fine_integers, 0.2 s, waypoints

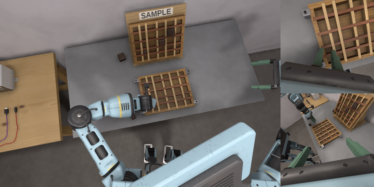R 531 -314 350, 5 82 -58, 100 -9 -3, 110. L 426 187 101, 26 -5 -96, -21 -98 -1, 23. Base. Camera 231 212 1113, 22 2 -98, 7 -100 0
53110,-31384,34962,-17324,-15597,-8661,11000,42552,18652,10115,30705,-3346,4229,2287,0,0,0

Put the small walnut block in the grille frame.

53102,-31374,34981,-17332,-15604,-8658,11000,39903,20855,10179,29423,-6209,5732,2287,11,-3,-1
